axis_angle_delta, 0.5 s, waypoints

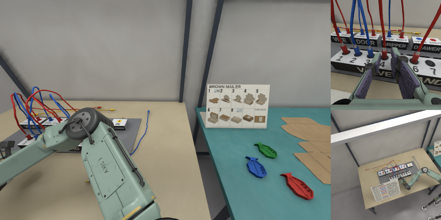R 589 585 83, 94 18 -28, 19 -98 0, 23. Base. Camera 244 3 516, 82 2 -57, 3 -100 0

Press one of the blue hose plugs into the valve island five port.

position: -2.5 -6.9 0.7; rotation: -0.24 0.95 0.20 31.0; gripper: 4.0
base: 0.0 0.0 0.0
